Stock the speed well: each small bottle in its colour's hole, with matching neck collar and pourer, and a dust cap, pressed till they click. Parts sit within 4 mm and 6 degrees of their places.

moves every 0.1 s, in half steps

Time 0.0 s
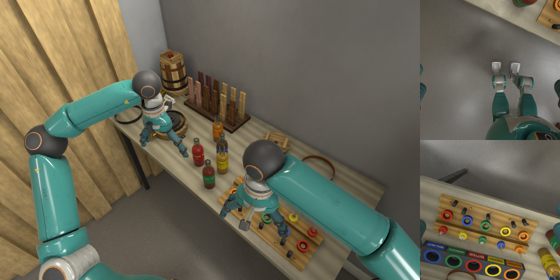C548 R520648313500600500408500540126t500425646i512574647m488574647e574613267 L457648376500600501592500461126t500575645i512426647m488426647e390614352

hold
R499494498e503506510 L499492498e500504507
R498478497502500499500e508508527 L498476497502500499500e502506516
R500462497e507500532 L498460497e504498519
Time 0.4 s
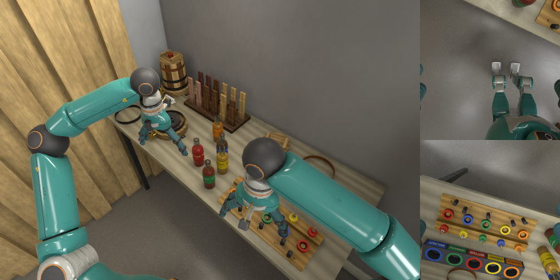C548 R520645312501600501408501540126t500425646i512574647m488574647e575614270 L457644376501600501592500461126t500575645i512426647m488426647e391615353

R500448497502500499500e502488529 L498446497503500500500e510486513
R499442496e496482525 L500440497503500500500e514478509
R498446497e494478519 L500444497e512472503
R499450498502500499500e492472509 L499450498e509466496
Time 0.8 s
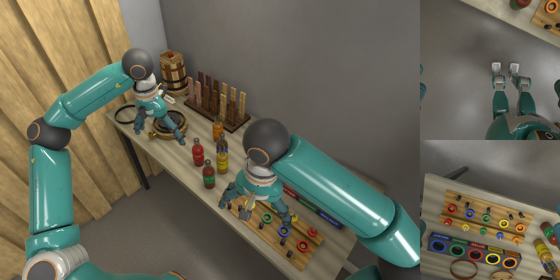C548 R520632312501600501408500540126t500425646i512574647m488574647e574610275 L457632375501600503592500461126t500575645i512426647m488426647e393610355

R500460500e493472500 L500460500e506466491
R501466502500500500500e491468492 L501466502e506466488
R502474503498500501500e492470489 L502476503498500501500e505470486
R503492508496500501500e494482489 L503498508496500501500e507484492
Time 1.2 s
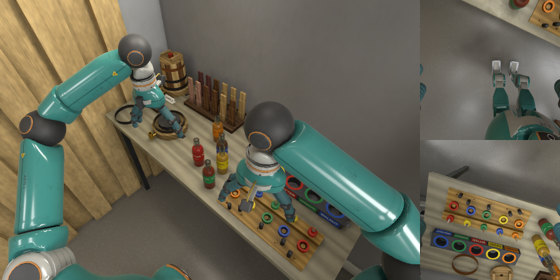C548 R520626312501600501408500540126t500425646i512574647m488574647e573604274 L457625375501600502592500461126t500575645i512426647m488426647e394603352

R504504509496500501500e497490492 L504508509e505494496
R502506506498500501500
hold
hold
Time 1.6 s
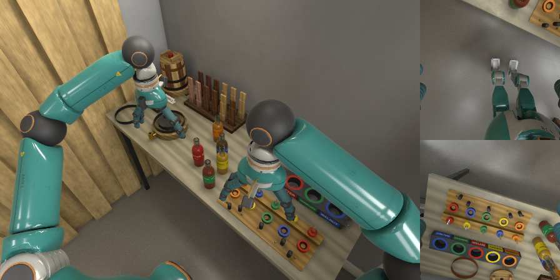C548 R520627313500600499408501540126t500425646i512574647m488574647e572603273 L458627377500600500592500461126t500575645i512426647m488426647e395603352

hold
R499496498 B502501499
B508504498
B517509495
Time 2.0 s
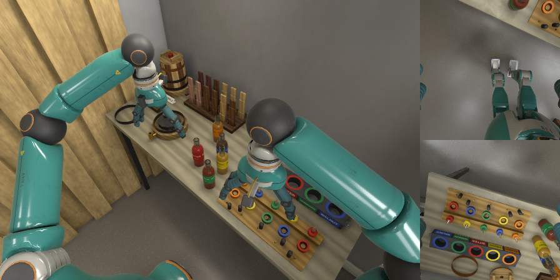C548 R520626314500600500408500540126t500425646i512574647m488574647e572603274 L458626378501600501592500461126t500575645i512426647m488426647e395602353

B527515492
L499502508498500501500 B535520490
L499502508 B542523488
B548526486
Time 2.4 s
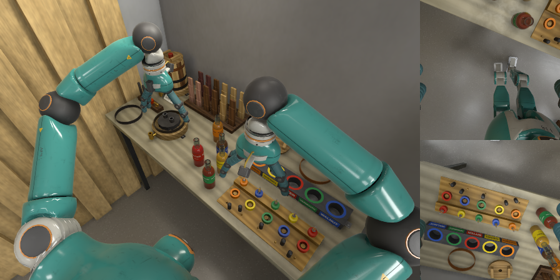C548 R521626330500600500410500543126t500425646i512574647m488574647e572603286 L460627396500600500591500458126t500575645i512426647m488426647e397602371

B554529485
B558531484
B560532483
B561532482
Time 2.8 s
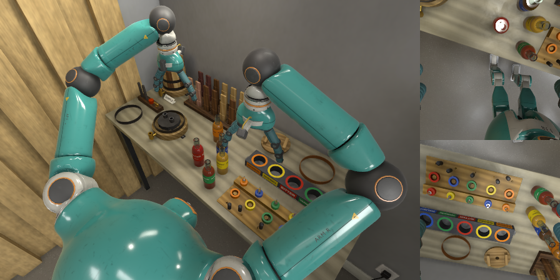C548 R523627356500600500412501547126t500425646i512574647m488574647e571603308 L466627425500600500588500453126t500575645i512426647m488426647e401602401

B560532482
B558531483
B555529484
B551527485
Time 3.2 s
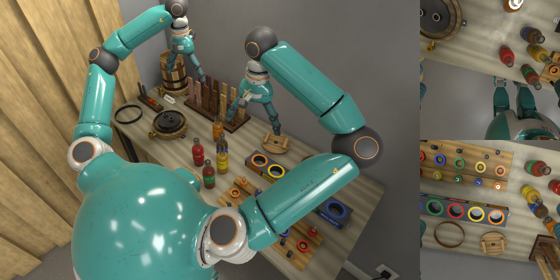C548 R526626377500600499414501551126t500425646i512574647m488574647e572603330 L472627449500600500586500449126t500575645i512426647m488426647e407602432

L500498497 B545524487
B537520489
B529516492
B521512494
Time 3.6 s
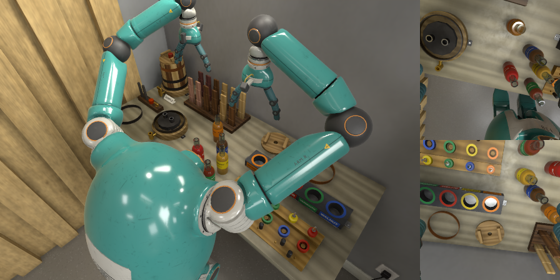C548 R529627395500600499416501554126t500425646i512574647m488574647e573603345 L477627468500600500584500446126t500575645i512426647m488426647e412602453

B512507496
hold
hold
hold
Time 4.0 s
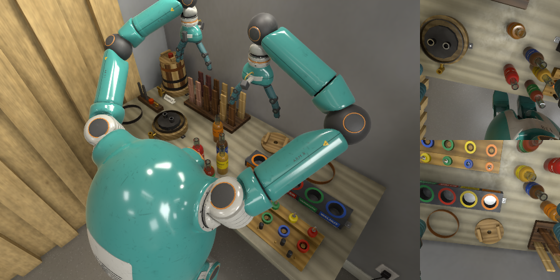C548 R529626396500600500416500555126t500425646i512574647m488574647e574603348 L478626469500600500584500446126t500575645i512426647m488426647e413602456

hold
hold
hold
hold
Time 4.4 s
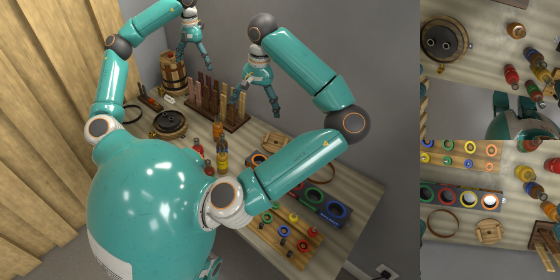C548 R529627397500600499416501555126t500425646i512574647m488574647e574603348 L478627470500600500584500446126t500575645i512426647m488426647e413602456

hold
R491520504t500506500i500494500m500494500e500498497 L483504498500498500500e479496498
R481542512500502500500t500512500i500488500m500488500e499494496 L462512496500494500500e451490494
R467566520500506500500e494490499 L434518495500490500500e422484489
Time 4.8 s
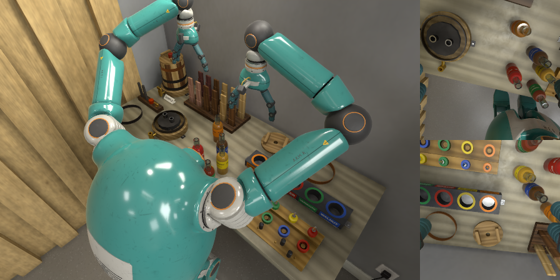C548 R527631398500600499417501555120t500431646i512568647m488568647e574602348 L475628469500600500585500448126t500575645i512426647m488426647e408601456

R459584526500508500500t500510499i500490499m500490499e495500514 L414520492500486500500e400480480
R455596526500510500500t500507500i500489500m500489500 L403524490500482500500e396494478
R454600529501510502500t500506500i500489500m500489500 L403528490498480501500
R454598529503510500500t500505500i500488500m500488500 L403524490499480498500
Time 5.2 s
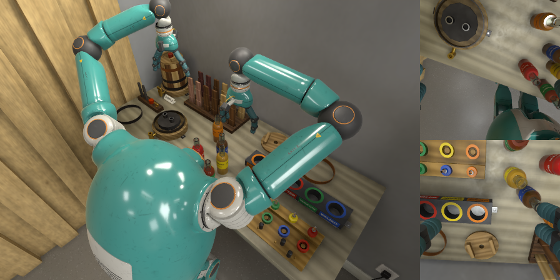C548 R517653404500600500421500561093t500442646i512553647m488553647e572605353 L452633467500600501592500460126t500575645i512426647m488426647e386600452

R454600529500510500500t500506500i500489500m500489500 L401526492498478501500
R455598526501510502500t500507500i500489500m500489500 L400526490498478501500
R458598527501510502500t500508500i500488500m500488500 L402526489500480500500
R464592522501508502500t500509500i500488500m500488500 L403524490500480500500
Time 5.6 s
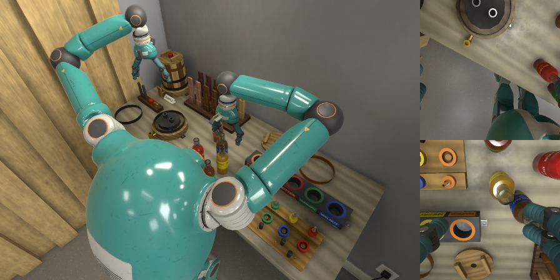C548 R507675409500600499426500567072t500450646i512540647m488540647e569614365 L431639465501600501597500475126t500575645i512426647m488426647e366607445

R470578517502506499500t500509500i500488500m500488500 L406524491498480501500
R483556510502504499500t500509500i500490500m500490500 L417522492498486501500
R492536506t500509500i500495500m500495500 L431518494500490500500
R498518501t500511500i500496500m500496500 L451512494500492500500
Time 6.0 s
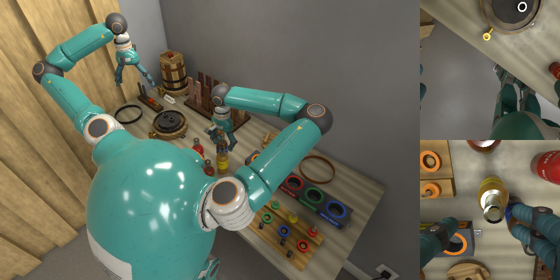C548 R504685411500600500427500569051t500461646i512530647m488530647e567620372 L414643463501600500599499485126t500575645i512426647m488426647e352613435

Rt500512500 L469508496
Rt500508498i500491498m500491498 L486504498
Rt500503500i500499500m500499500
Rt500508498i500495499m500495499
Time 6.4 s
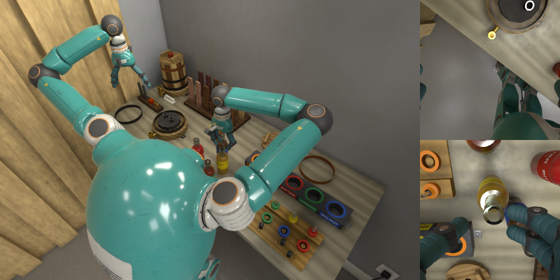C548 R504686411500600500427500569037t500470645i512524646m488524646e567621372 L411644463501600500599499486126t500575645i512426647m488426647e349615432

Rt500501501i500503501m500503501
R500502500t500503500i500497500m500497500
R501516502t500503501i500496501m500496501
R502532503i500495500m500495500
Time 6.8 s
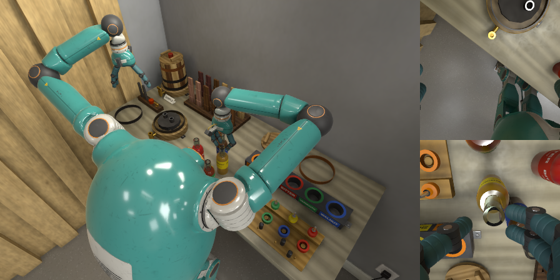C548 R504687411500600500427500569033t500474645i512523647m488523647e567621372 L411644463500600500599500486126t500575645i512426647m488426647e349615432

R502542503t500505500i500495500m500495500
R501542502t500505500i500494500m500494500
R500532500t500505500i500499500
R502520499t500505500i500501500m500495500
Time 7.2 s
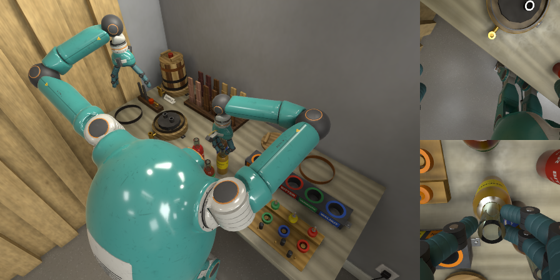C548 R504695412500600500427500569020t500480645i512519647m488517647e567626373 L411644463500600500599500486126t500575645i512426647m488426647e349615432

Rt500505500m500494500
R500502500t500505500m500497500
Rt500503499i500497499m500497499
Rt500510496i500490497m500491496
